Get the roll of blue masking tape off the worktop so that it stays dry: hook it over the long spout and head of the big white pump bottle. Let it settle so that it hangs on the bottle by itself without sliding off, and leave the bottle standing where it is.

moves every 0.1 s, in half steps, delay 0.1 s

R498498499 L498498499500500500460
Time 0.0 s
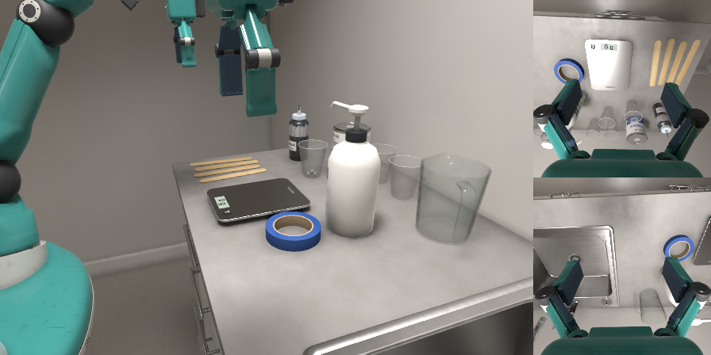C523 R490518339500600500468500595096e432497316 L454518441500600500468500595096e392495433

L506500494501498498500
L515504485502494496500
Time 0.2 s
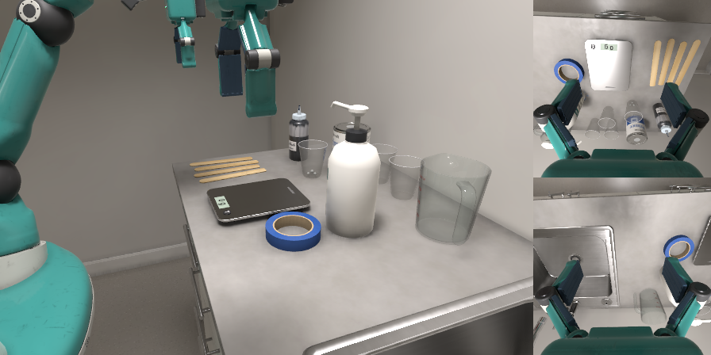C523 R490518339500600500468500595096e432497316 L454518441500600500468500595094e392495433

L532514470504486493500
L552526453504480488500
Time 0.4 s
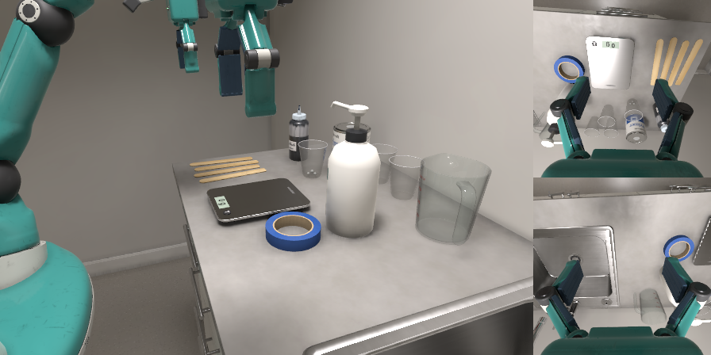C523 R490518339500600500468500595096e432497316 L456519439502600501465500594071e392495432

L564534444505476487500
L566540440507474488500
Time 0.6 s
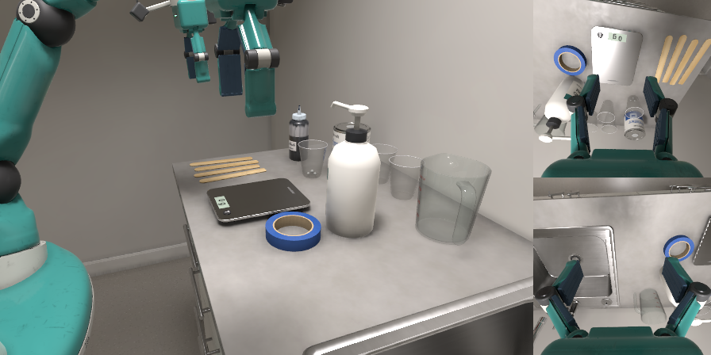C523 R490518339500600500468500595096e432497316 L463523433506600503457500590056e394496430

L565548442508472486500
L562554445508472486500
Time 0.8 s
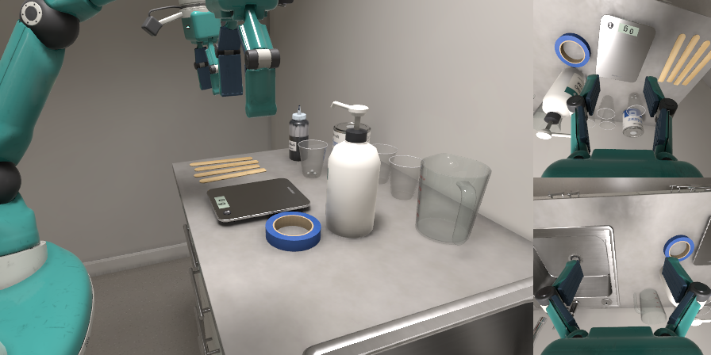C523 R490518339500600500468500595096e432497316 L470528427510599507448499585056e397497427

L558560447508472486500
L556566451509472487500
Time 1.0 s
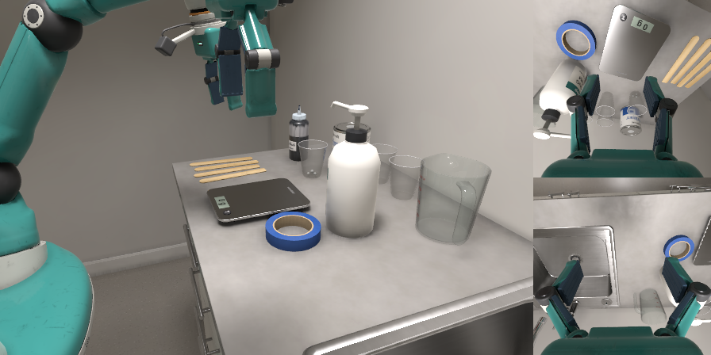C523 R490518339500600500468500595096e432497316 L477535421514598511439500579056e400498424

L551572455511472488500
L548576458511472488500
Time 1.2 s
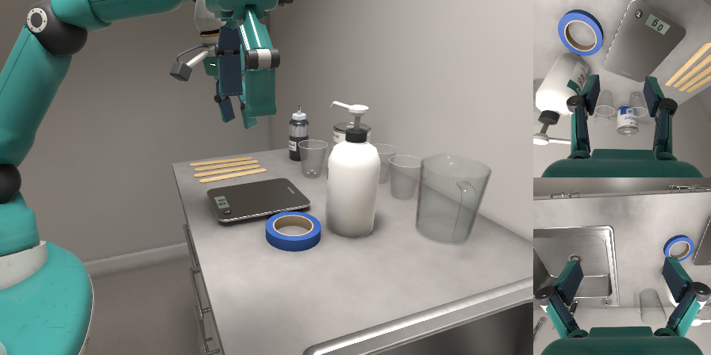C523 R490518339500600500468500595096e432497316 L483542415516597517431499572056e403499420

L540580463511474488500
L535584469513474489500
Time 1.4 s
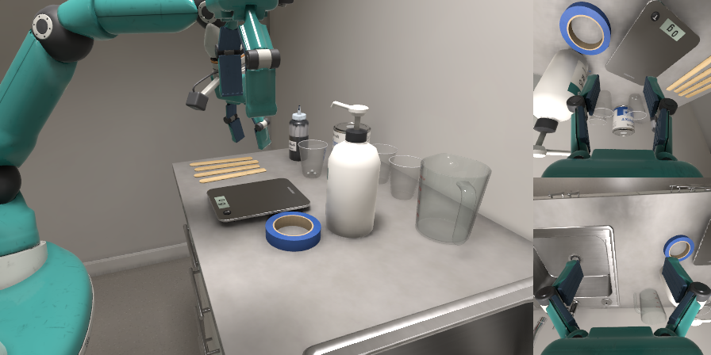C523 R490518339500600500468500595096e432497316 L488551411518596523423500564056e407502416

L530588473513472489500
L525592479512472491500
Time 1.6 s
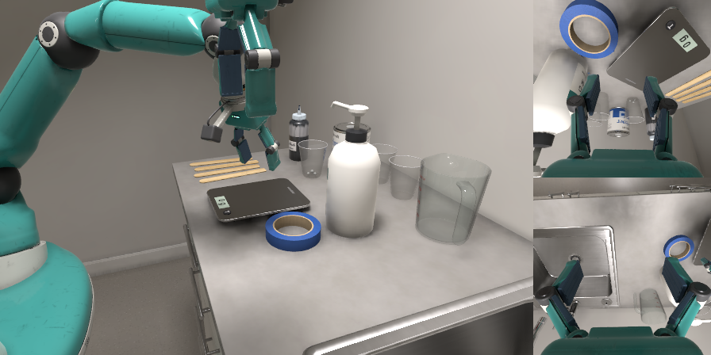C523 R490518339500600500468500595096e432497316 L492561408519594530417499556056e411505413

L517588486513476493500
L508580493513478493500
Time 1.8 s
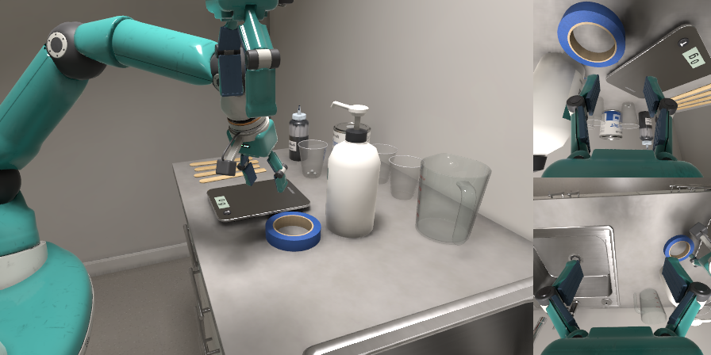C523 R490518339500600500468500595096e432497316 L495572406519591536412500547056e416508410

L502560496510482494500
L499536497505488496500
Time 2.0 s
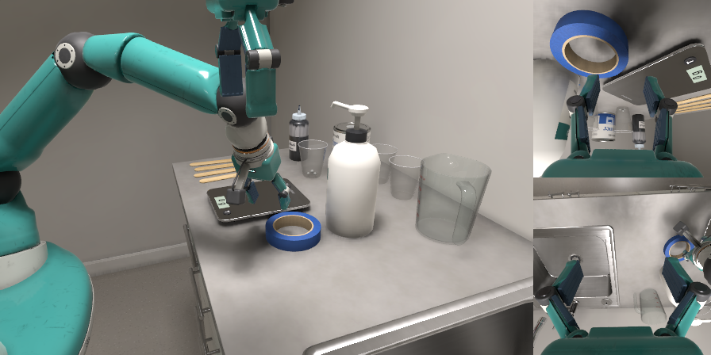C523 R490519339500600500468500595096e432497316 L496580405518589542408499540056e419512407

L498516499
hold
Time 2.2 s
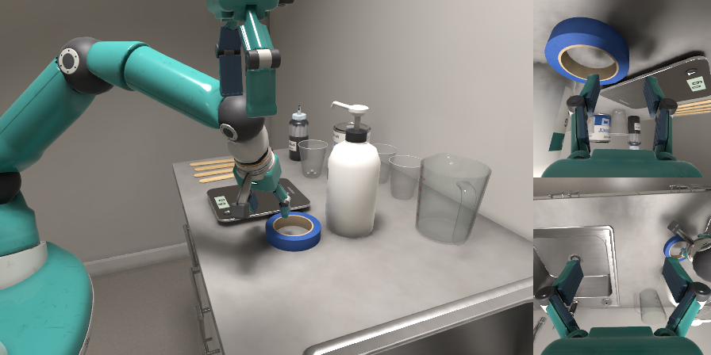C523 R490518339500600500468500595096e432497316 L496584405517588543407500536056e421514406

L500498500500500500500
hold
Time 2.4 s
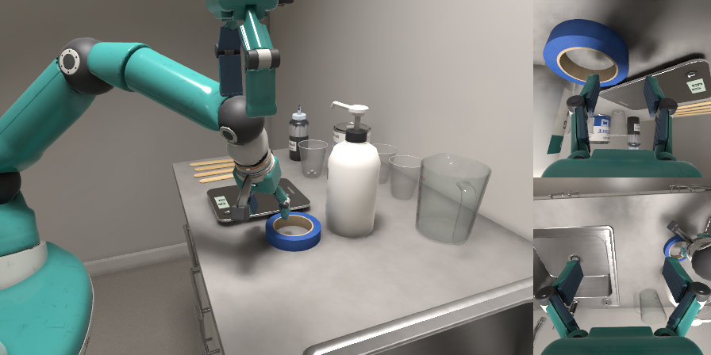C523 R490518339500600500468500595096e432497316 L496584405517588543407500536056e421515406

L498498499
L498510504
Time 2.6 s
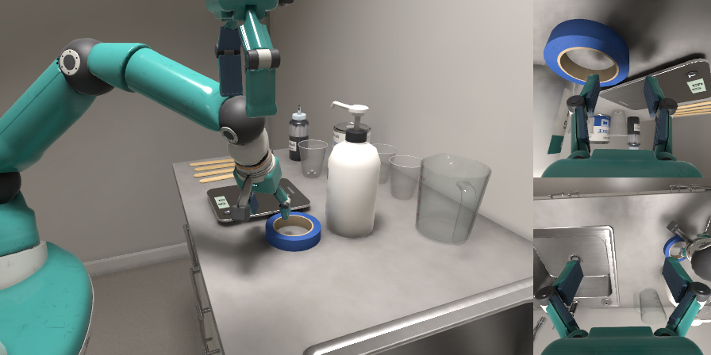C523 R490519339500600500468500595096e432497316 L496584405517588543407500536056e421515406

L502526508
L503534511502500501500
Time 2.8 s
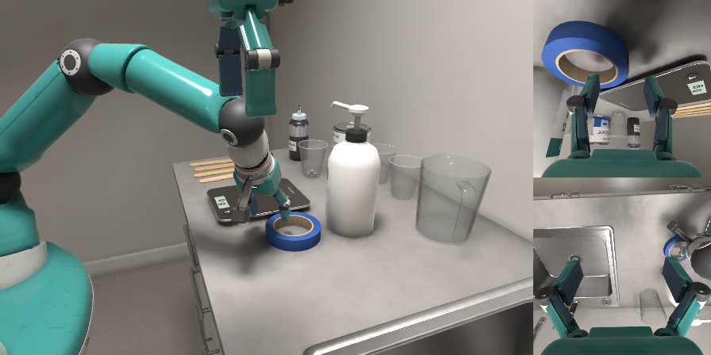C523 R490518339500600500468500595096e432497316 L496586405517588543407500536056e421515406

L504532509
L502520505
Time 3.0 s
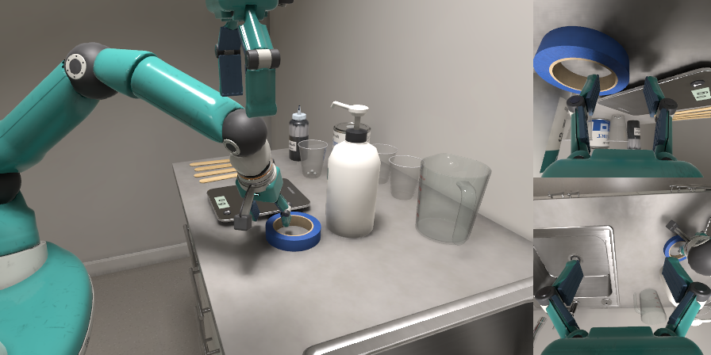C523 R490519339500600500468500595096e432497316 L496590407517588544407499536056e423516406

hold
hold
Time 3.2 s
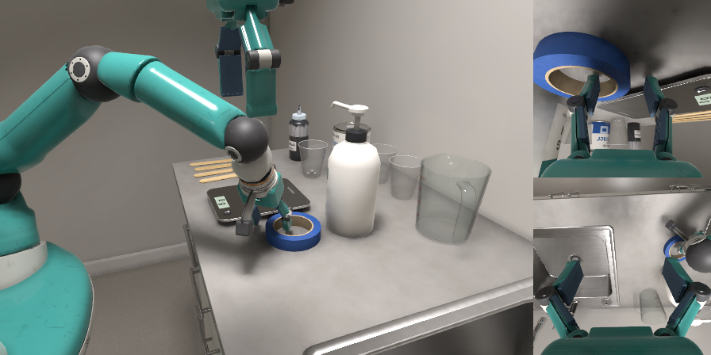C523 R490519339500600500468500595096e432497316 L497592407517588544407499536056e423518407

hold
hold
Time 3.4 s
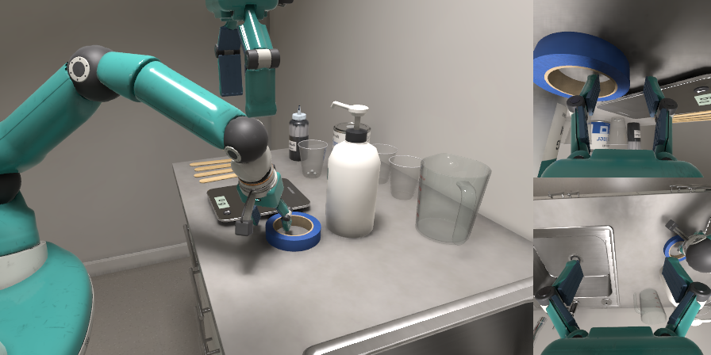C523 R490518339500600500468500595096e432497316 L496592407517588544407500536056e423518407

hold
hold
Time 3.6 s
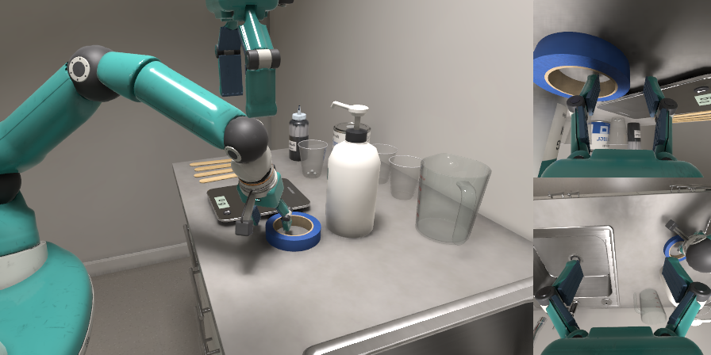C523 R490519339500600500468500595096e432497316 L497592407517588544407500536056e423518407

L498494499
hold
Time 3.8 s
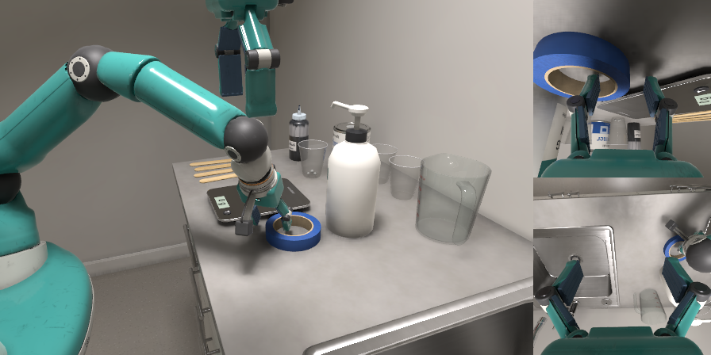C523 R490518339500600500468500595096e432497316 L497592407517588544407500536056e423518407

hold
L498498499500500500460
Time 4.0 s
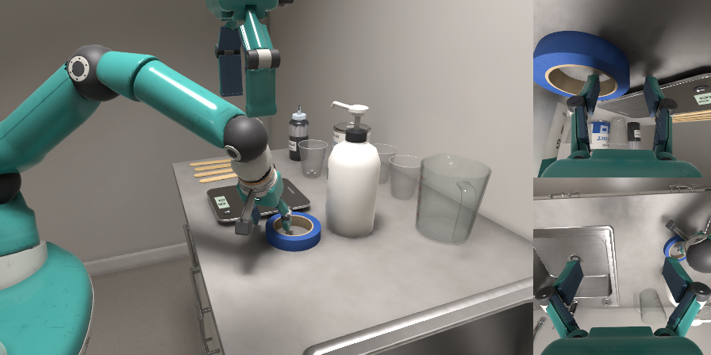C523 R490518339500600500468500595096e432497316 L496592407517588544407500536056e423517407

L498498499500500500460
L498498499500500500460
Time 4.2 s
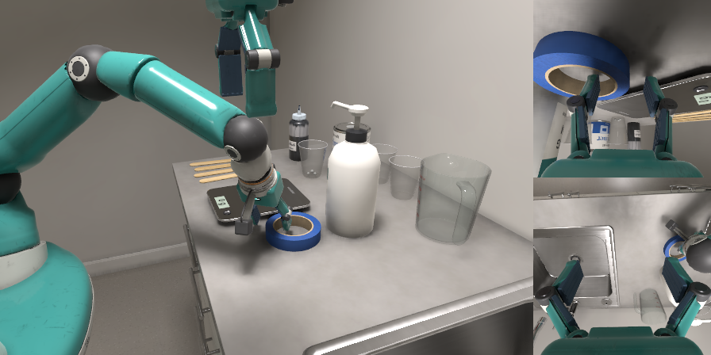C523 R490518339500600500468500595096e432497316 L496592407517588544407500536056e423517407

hold
L499496502500500500460
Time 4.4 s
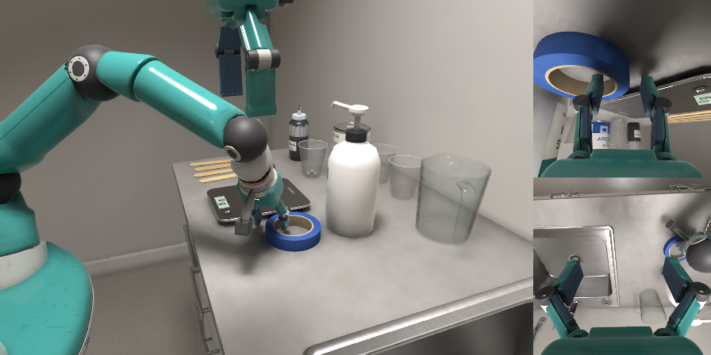C523 R490518339500600500468500595096e432497316 L496592407517588544407499536041e423517407

L499496502500500500466
hold
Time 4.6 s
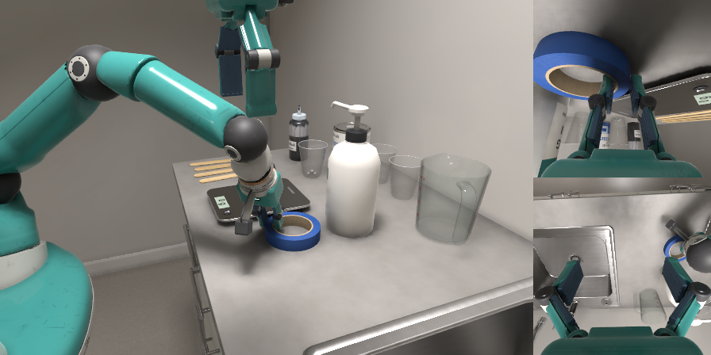C523 R490518339500600500468500595096e432497316 L496592407517588544407499536019e423517407

hold
hold
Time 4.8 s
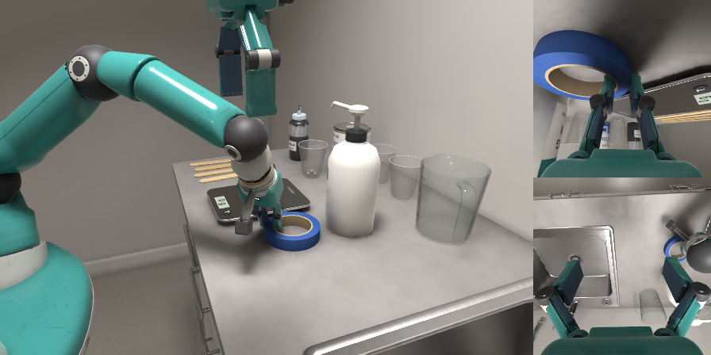C523 R490518339500600500468500595096e432497316 L496592407516588544407499536018e423517407

L498490499
L496480500
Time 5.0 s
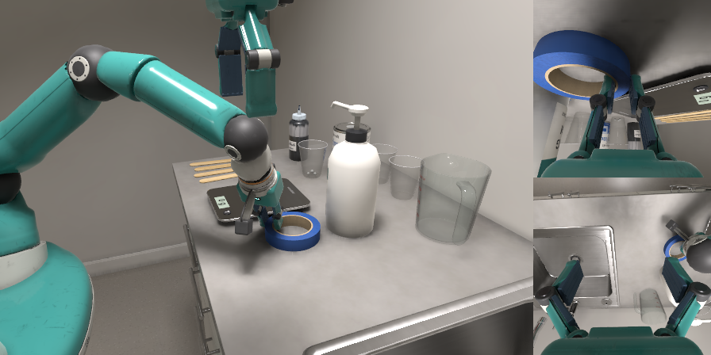C523 R490518339500600500468500595096e432497316 L496592407516588544407499536018e423517407

L492458502497500496500
L487436507494502494500
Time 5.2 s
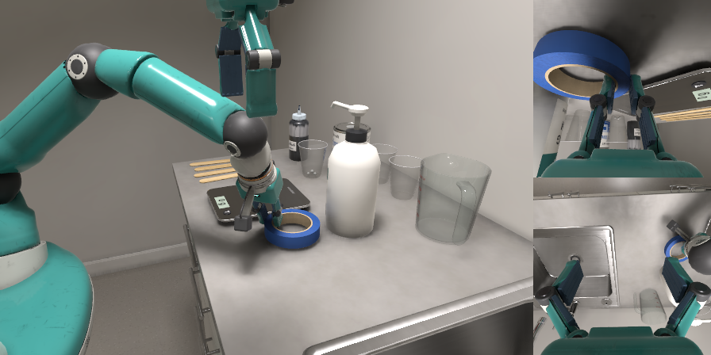C523 R490519339500600500468500595096e432497316 L496589407517588544407500536018e423517407

R497496501 L481418515488502489500
L473408522483504486500
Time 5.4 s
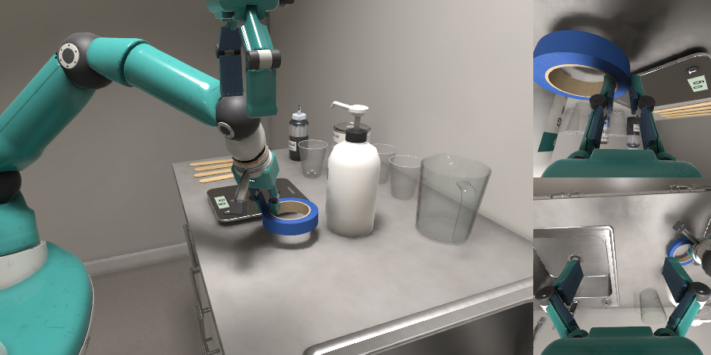C523 R490519339500600500468500595096e432497316 L495581408520589541407503537018e419513409

L465406531479504484500
L461412543477504483500
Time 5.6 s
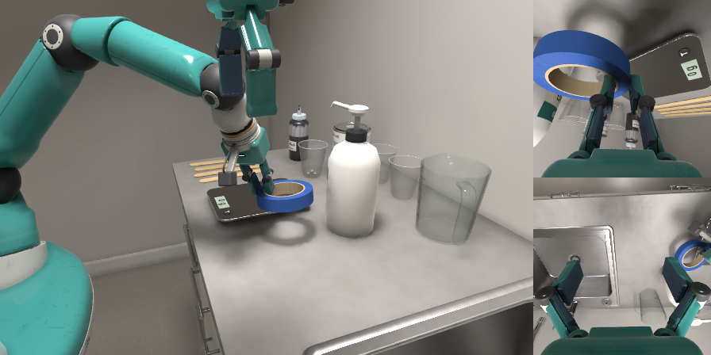C523 R490518339500600500468500595096e432497316 L491571411526590534408512538018e412505414

L457424554477504483500
L452432563477504483500
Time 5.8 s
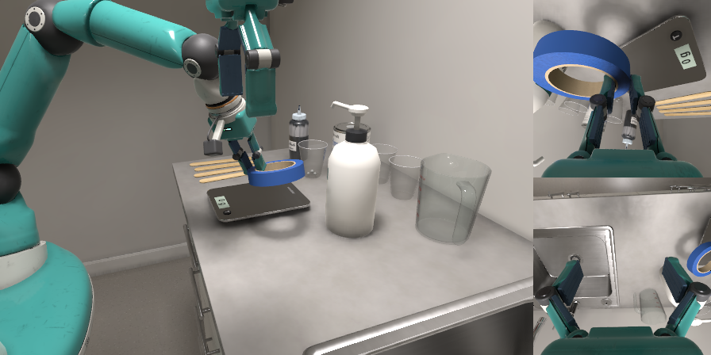C523 R490518339500600500468500595096e432497316 L487562416532591525410521538018e403499420

L452442572477504483500
L455454580477504483500
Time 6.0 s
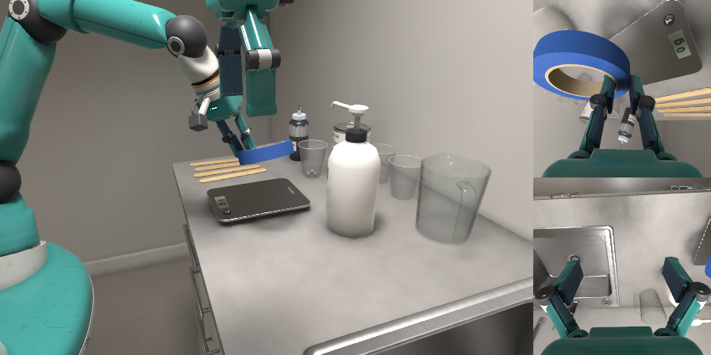C523 R490518339500600500468500595096e432497316 L482556424539591517412530537018e392494427

L464464588478504486500
L479470593478504486500
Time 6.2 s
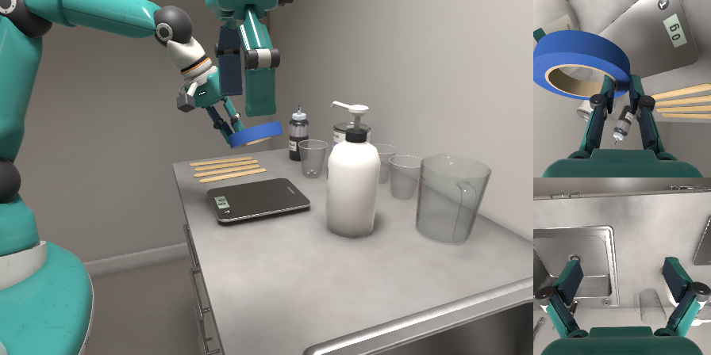C523 R490518339500600500468500595096e432497316 L477552433544589508415539536018e382492434

L508476591478504486500
L541482581479504484500
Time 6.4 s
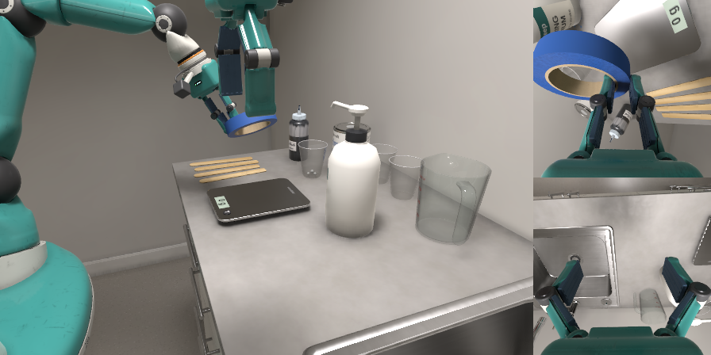C523 R490518339500600500468500595096e432497316 L476549443549587500418546533018e376491438

L571488559479504484500
L592490531477504483500
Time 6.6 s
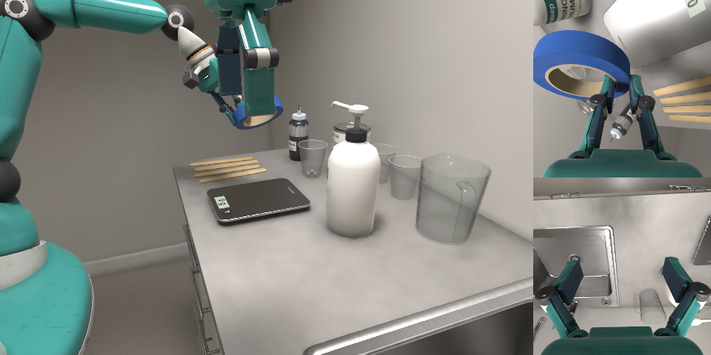C523 R490518339500600500468500595096e432497316 L482547452554584492421553530018e379493442

L603492508477504483500
L603494490477504483500
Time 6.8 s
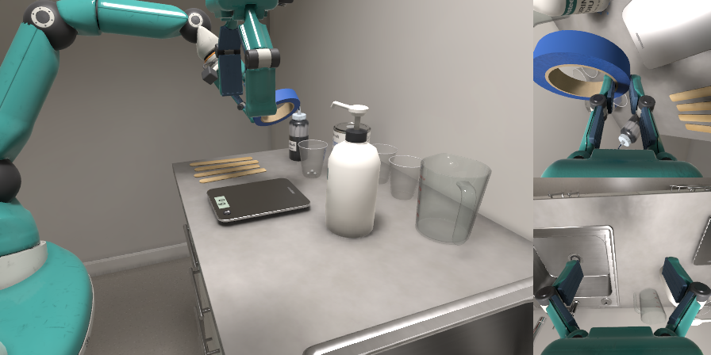C523 R490518339500600500468500595096e432497316 L493547454558580483425560527018e387498445

L594496478479504484500
L583496472481504485500
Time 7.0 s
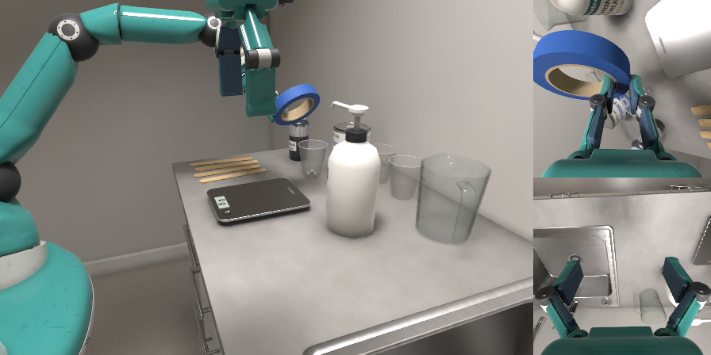C523 R490518339500600500468500595096e432497316 L504546453562575476429566523018e397504446

L562494474483502489500
L538496480490502493500
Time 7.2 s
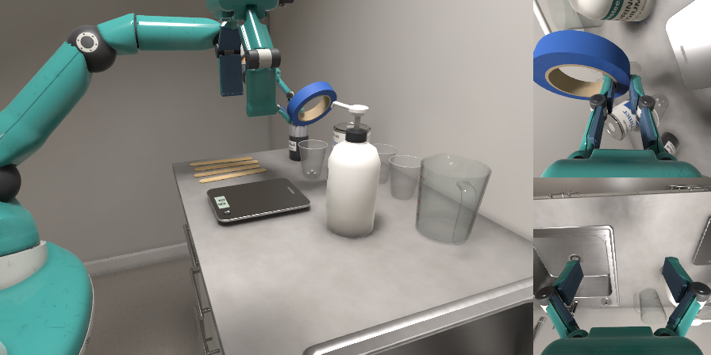C523 R490518339500600500468500595096e432497316 L512546450565570470432571519018e405509446

L518496487496500495500
L506496494496500498500
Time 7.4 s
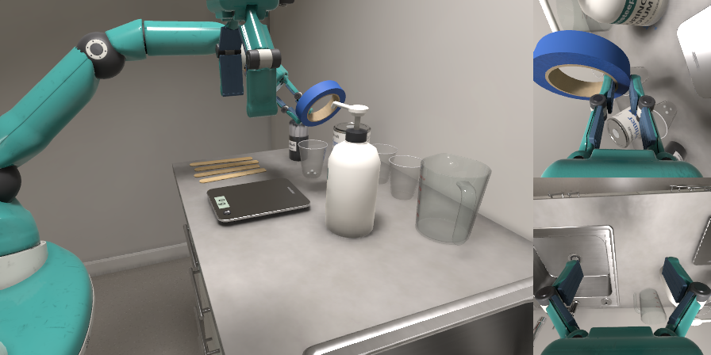C523 R490518339500600500468500595096e432497316 L516546448566568468434573517018e409513446

hold
L498496499
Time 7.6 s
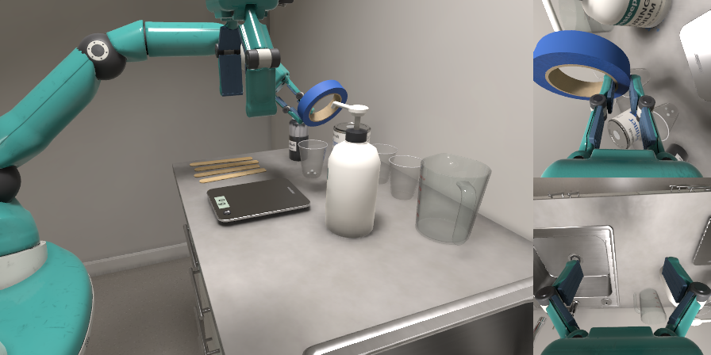C523 R490518339500600500468500595096e432497316 L516546448566567467434573516018e409513446

hold
L499496493
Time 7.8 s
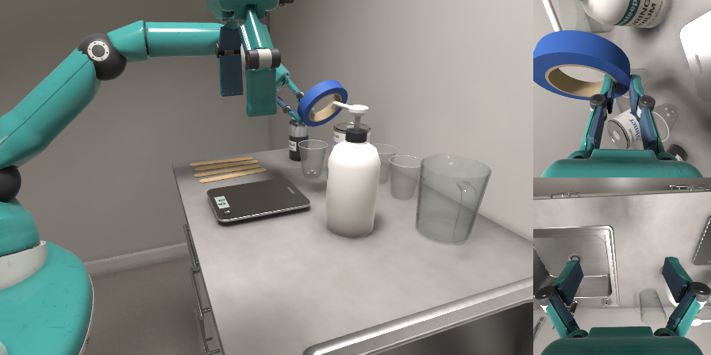C523 R490518339500600500468500595096e432497316 L516546448566567467434573516018e409514446

L502494483
L507492470502500501500
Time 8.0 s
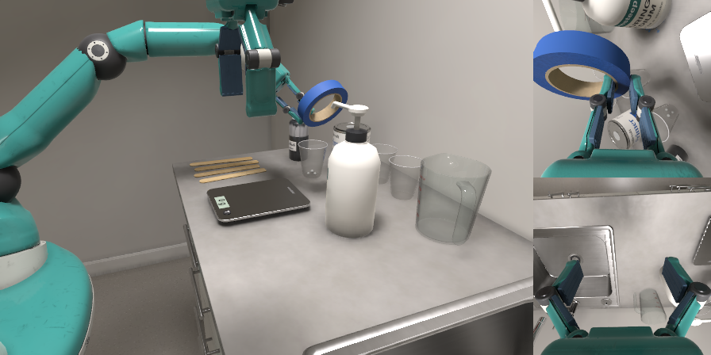C523 R490518339500600500468500595096e432497316 L517546447566567467434573516018e409513446

L512490457
L514490449503502499500
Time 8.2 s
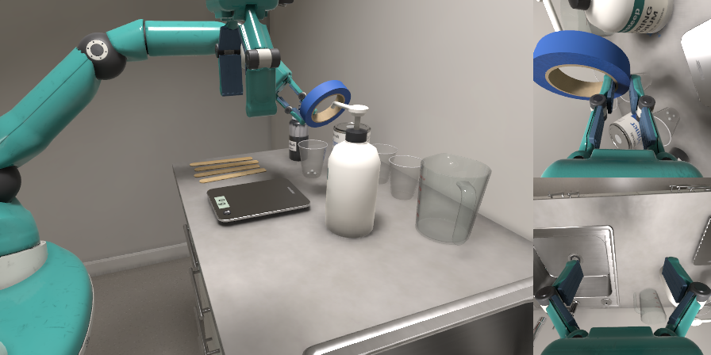C523 R490518339500600500468500595096e432497316 L518546443566568467433573517018e410513444

L515490447
L514488449503500499500
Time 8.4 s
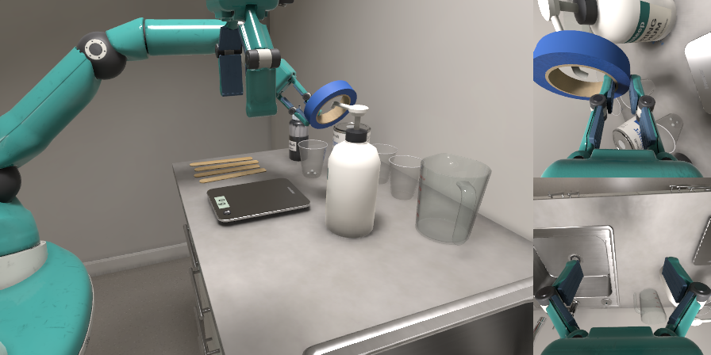C523 R490518339500600500468500595096e432497316 L519545437566568467434573518018e411513442

L514486449
L514486449506498501500
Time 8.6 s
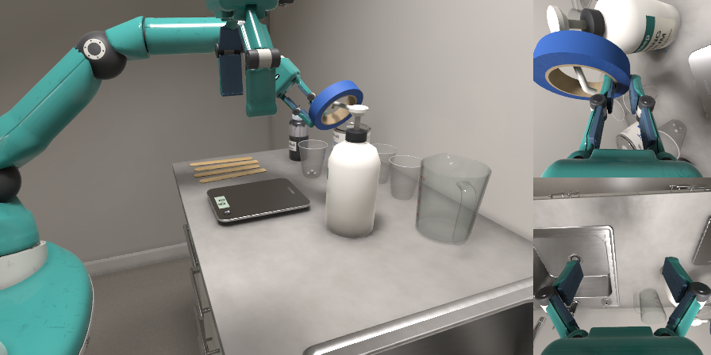C523 R490518339500600500468500595096e432497316 L521544432566568468434572518018e412512439

L513486450514496503500
L514486457520494504500
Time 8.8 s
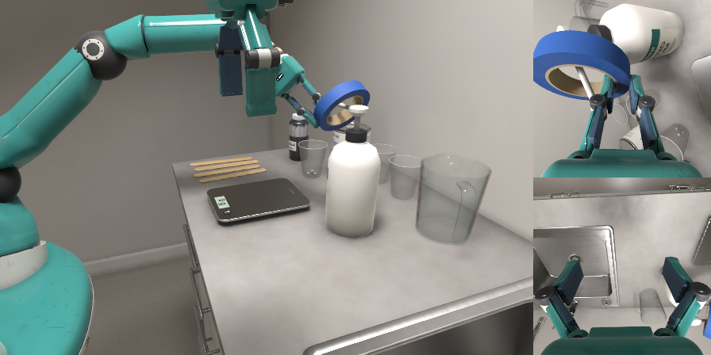C523 R490518339500600500468500595096e432497316 L523543426565570471433571520018e414512435

L512488465527494505500
L508492477531496505500
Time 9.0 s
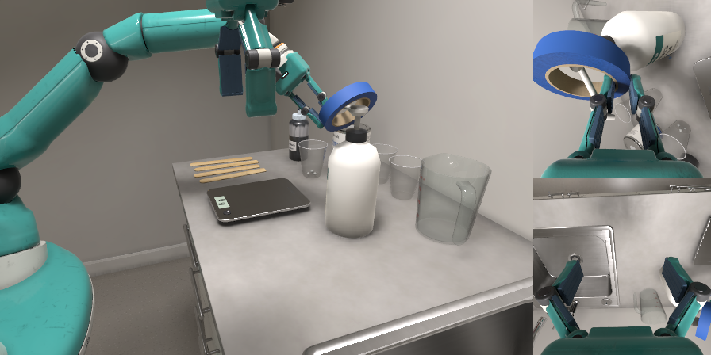C523 R490518339500600500468500595096e432497316 L524542422564573479431568525018e416512431

L506494485534500505500
L505496491535502503500
